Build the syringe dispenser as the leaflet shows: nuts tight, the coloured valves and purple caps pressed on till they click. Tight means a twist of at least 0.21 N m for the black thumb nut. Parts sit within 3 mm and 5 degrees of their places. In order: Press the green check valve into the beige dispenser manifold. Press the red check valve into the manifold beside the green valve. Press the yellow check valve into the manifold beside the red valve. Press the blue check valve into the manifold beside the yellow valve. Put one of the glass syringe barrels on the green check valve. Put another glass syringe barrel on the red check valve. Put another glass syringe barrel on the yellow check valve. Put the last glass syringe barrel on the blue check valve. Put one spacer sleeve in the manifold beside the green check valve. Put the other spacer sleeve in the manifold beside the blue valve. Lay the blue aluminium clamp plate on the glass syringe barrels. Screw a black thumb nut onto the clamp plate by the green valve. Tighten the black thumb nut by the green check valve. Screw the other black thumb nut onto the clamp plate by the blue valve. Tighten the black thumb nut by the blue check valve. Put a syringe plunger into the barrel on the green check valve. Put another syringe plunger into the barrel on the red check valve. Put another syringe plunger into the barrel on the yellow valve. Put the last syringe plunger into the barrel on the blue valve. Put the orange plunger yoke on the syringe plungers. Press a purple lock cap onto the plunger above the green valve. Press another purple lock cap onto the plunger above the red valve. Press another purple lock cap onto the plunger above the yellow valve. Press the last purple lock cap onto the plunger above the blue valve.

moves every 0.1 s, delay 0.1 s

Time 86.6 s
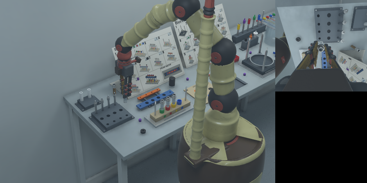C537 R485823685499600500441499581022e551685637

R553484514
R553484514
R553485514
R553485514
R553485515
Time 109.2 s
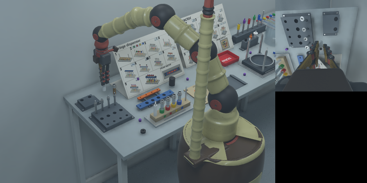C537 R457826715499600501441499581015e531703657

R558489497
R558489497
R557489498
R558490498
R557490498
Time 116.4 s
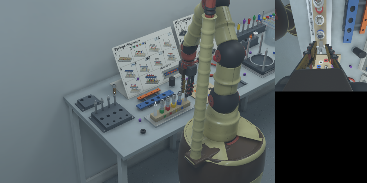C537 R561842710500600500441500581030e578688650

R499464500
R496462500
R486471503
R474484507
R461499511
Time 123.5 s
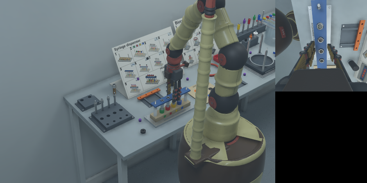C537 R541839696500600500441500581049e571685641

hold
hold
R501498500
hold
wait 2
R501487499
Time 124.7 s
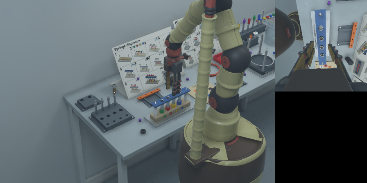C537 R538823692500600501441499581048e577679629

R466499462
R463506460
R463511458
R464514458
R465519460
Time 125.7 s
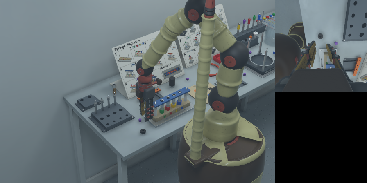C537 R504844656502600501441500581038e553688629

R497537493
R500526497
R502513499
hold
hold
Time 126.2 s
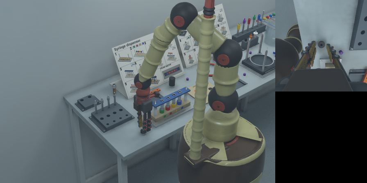C537 R503856655501600500441500581038e545694633

hold
R499505500
R498512500
R499513500
R500509500
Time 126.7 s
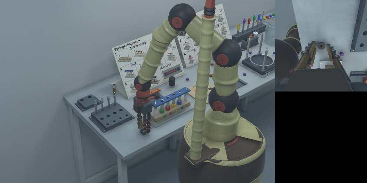C537 R502861655501600500441500581038e542697634

R502504500
hold
hold
R501498499500500501462
hold
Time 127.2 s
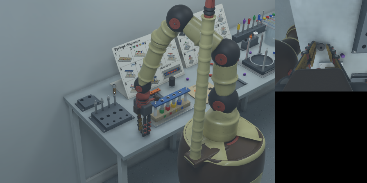C537 R502862655500600500441500581038e541698635

R501499500500500500500
hold
hold
hold
R502498499
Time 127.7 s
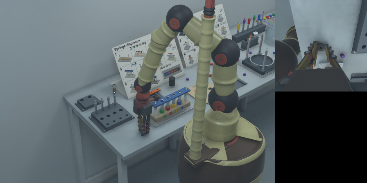C537 R502862655500600500441500581025e541698635

hold
hold
hold
R501486501
R502472502
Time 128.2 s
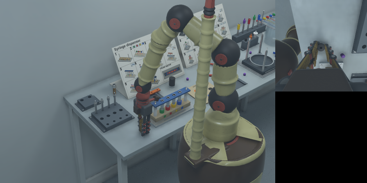C537 R502861655500600500441500581024e542697634

R504457505
R508449510
R513447518
R517450525
R521456532
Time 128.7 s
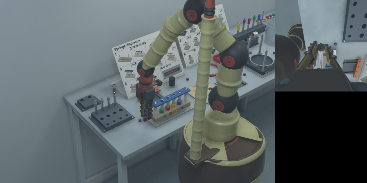C537 R507837661499600500441500581024e561684628

R524462536
R525472536
R522482531
R515497521
R509508512
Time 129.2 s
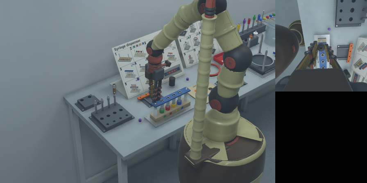C537 R517825677499600499441500581024e570680627

R505509505
hold
hold
hold
hold
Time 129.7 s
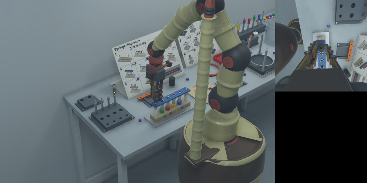C537 R518827679500600500441500581024e569681629

hold
hold
R502499500
hold
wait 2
R501503500
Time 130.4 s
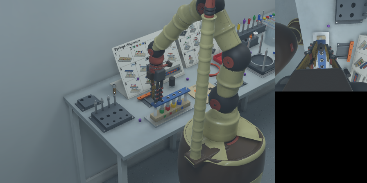C537 R519828679500600500441500581024e569681629

R500508499
R501511499
R501510500
R502506500
hold
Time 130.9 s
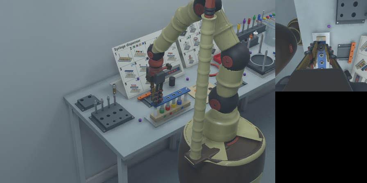C537 R518832678500600500441500581024e566683632

hold
R502500500500522500500
R502500500501544500500
R502500500501554500500
R502500500501555500500
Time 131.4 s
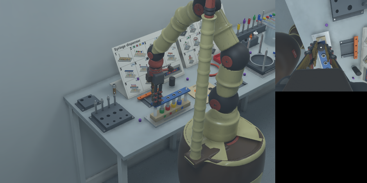C537 R518832679500600500476500597024e566683632

R502500500501556500500
R502500499501556500500
R502500499501556500500
R502500499501555500500
R502499499501555500500
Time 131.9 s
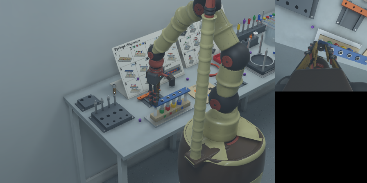C537 R518832679500600500568501574024e566683632

R502499499501556499500
R501499499501556499500
R501499499500556499500
R501499499500556500500
R501499499500556500500
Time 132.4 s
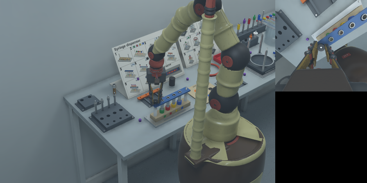C537 R519832679499600500599501485024e566683632

R501499499500555499500
R500499499500555499500
R500499499500556500500
R500499499500556500500
R500499499500556500500
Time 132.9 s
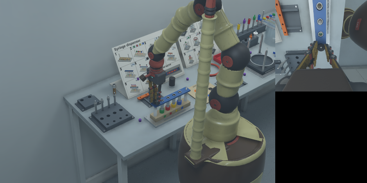C537 R519833679500600500542500409024e566683632

R500499500500555500500
R500499500500555500500
R500499500500552500500
R500499500500534500500
R500499500500514500500
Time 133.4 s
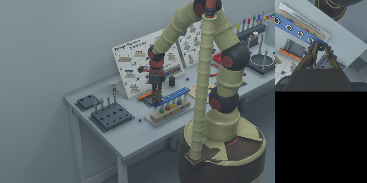C537 R519833678500600500452500412024e566683632

hold
hold
R500499500500500500511
hold
hold
hold
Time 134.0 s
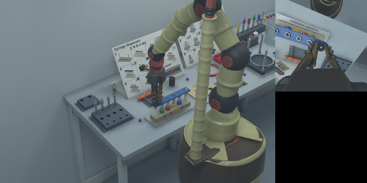C537 R519833678500600500448500415028e566683632

hold
hold
R502498500500497500500
R502498500500477500500
R501499500500456500500
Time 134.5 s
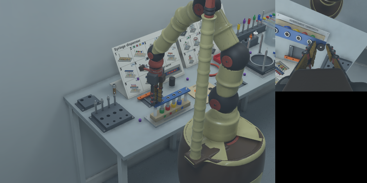C537 R518833679500600500452500413036e566683632

R501499500500444501500
R502499500500442501500
R502498500500442500500
R502498499500442500500
R501498499499441500500
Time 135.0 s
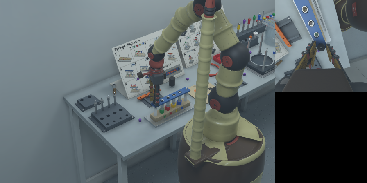C537 R518833679500600501547500412036e566683632

R501499500499441500500
R501499500500442500500
R502499500500442500500
R502498500500442500500
R502498500500442500500
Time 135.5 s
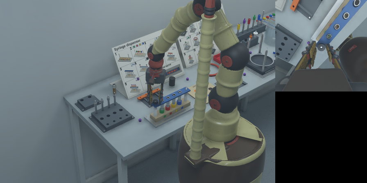C537 R518833679500600500600500496036e566683632

R501498500499442500500
R501499499499442500500
R501499500500442500500
R502499500500441501500
R502498500500441501500
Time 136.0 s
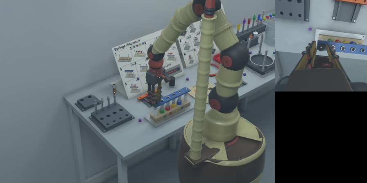C537 R518833679500600500554500584036e566683632

R502498499500442500500
R501498499500442500500
R501499500500442500500
R501499500500442500500
R501499500500442500500
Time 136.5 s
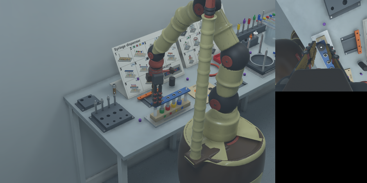C537 R518833679500600500454500589036e566683632

R501498500500442500500
R502498500500442500500
R502498499499441500500
R502499499499441500500
R501499500500442501500
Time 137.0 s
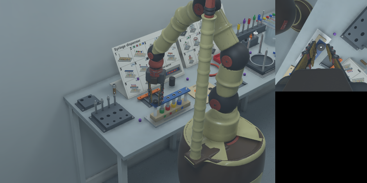C537 R519833678500600500401500516036e566683632

R501499500500446501500
R501498500500465500500
R502498500500486500500
hold
R501498499500500500464
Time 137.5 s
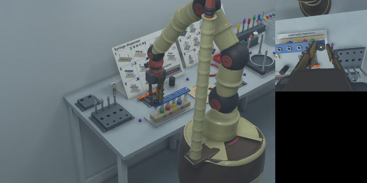C537 R518833679500600500416500445036e566683632

R501499499
hold
hold
hold
hold
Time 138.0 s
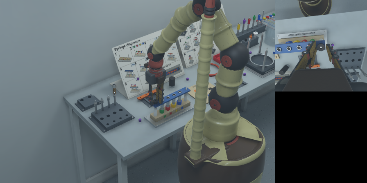C537 R518833679500600500416500445036e566683632

hold
hold
hold
hold
hold
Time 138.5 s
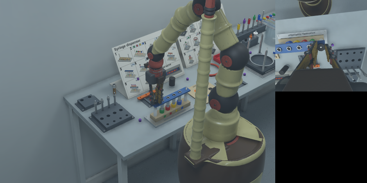C537 R518833678500600500416500446025e566683632

hold
R502498500500504500500
R502498500500523500500
R502498500500544500500
R502498500500556500500
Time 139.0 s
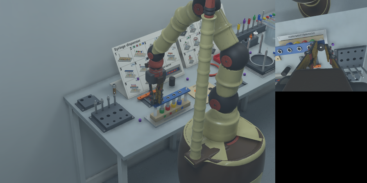C537 R518833679500600500407500464025e566683632

R502498500501558500500
R502498500501559500500
R502498500500559500500
R502498499500558500500
R502498499500558500500
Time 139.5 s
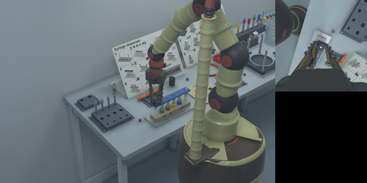C537 R518833679500600500422500563024e566683632

R501498499500558500500
R501498499500559500500
R501498499500559500500
R501498499500558500500
R501498499500558500500
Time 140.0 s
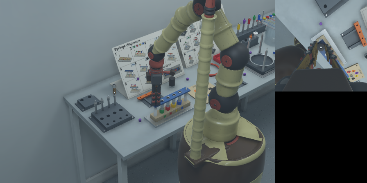C537 R519833679500600500515500599024e566683632

R501498499500558499500
R501497499500559499500
R501497499501559500500
R501497499501558500500
R500497499501558500500
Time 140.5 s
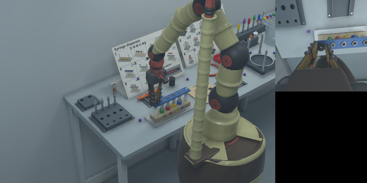C537 R519833679500600500593500537024e566683632

R500497500500559500500
R500497500500559500500
R500497500500558500500
R500497500500558500500
R500497500500558499500
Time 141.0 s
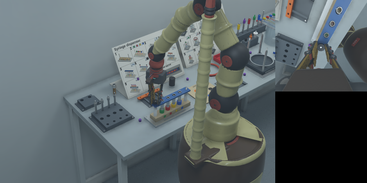C537 R519833678500600500579500439024e566683632

R501497500500559499500
R501497500500559500500
R501497500500558500500
R501497500500558500500
R501497500500555500500
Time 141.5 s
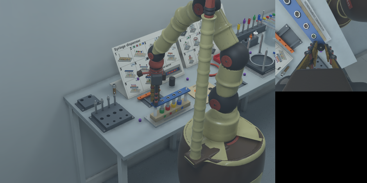C537 R518833678500600500487500401024e566683632

R501497500500535500500
R501497500500514500500
hold
hold
R501497500500500500511
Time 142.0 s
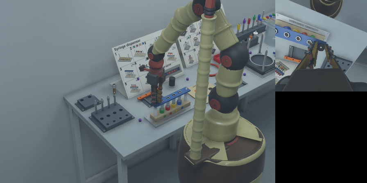C537 R518833678500600500447500415024e566683633

hold
hold
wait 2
R502497500
hold
hold
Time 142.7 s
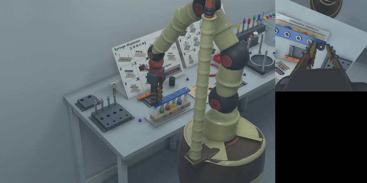C537 R518833679500600500447500415036e566682632

R502499499500496500500
R502499499500477500500
R501499500500456500500
R501499500500444500500
R501499500500441500500
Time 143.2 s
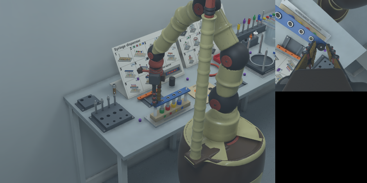C537 R518833679500600500496500400036e566683632

R502498499500441500500
R502498499499442500500
R502498500499442500500
R501499500499442501500
R501499500500442501500
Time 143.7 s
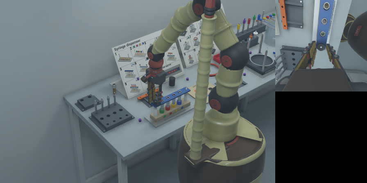C537 R518833679500600500585500447036e566682633

R502498500500442500500
R502498500500442500500
R501498500500442500500
R501499500500441500500
R501499500500441500500
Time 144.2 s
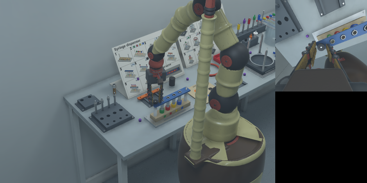C537 R518833679500600500589500546036e566682632

R502499499499442500500
R502498499499442500500
R501498500500442500500
R501498500500442501500
R501499500500442500500
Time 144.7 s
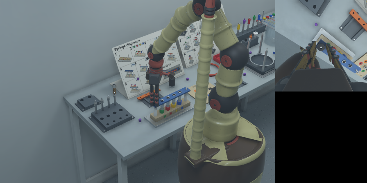C537 R518833679500600500505500600036e566682632

R502499500500442500500
R501499500500441500500
R502498499500441500500
R501498499500442500500
R502498500499442500500
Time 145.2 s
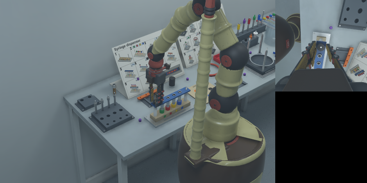C537 R518833678500600500416500554036e566682632

R501499500499442500500
R501499500500442501500
R501499499500442501500
R502498499500445500500
R502498500500465500500
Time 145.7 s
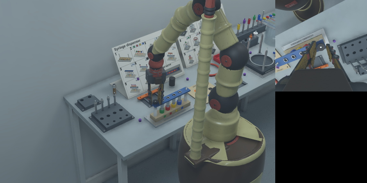C537 R518833678500600500410500456036e566682632

R501498500500486500500
hold
R502499500500500500464
R502499500
hold
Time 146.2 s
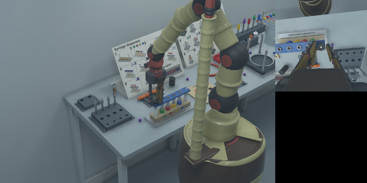C537 R518833679500600500416500445035e565682633

hold
hold
hold
hold
hold
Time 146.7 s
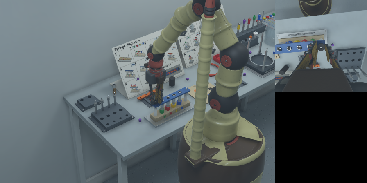C537 R518833679500600500416500445025e565682633

R502498500500504500500
R502498500500523500500
R502498500500545500500
R501498499500556500500
R501498499500558500500
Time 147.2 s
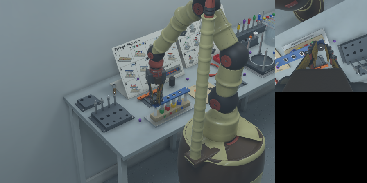C537 R518833679500600500400500495025e566682633

R501498499501558500500
R501498499501558500500
R501498499500558500500
R501498499500559501500
R501498499500559501500
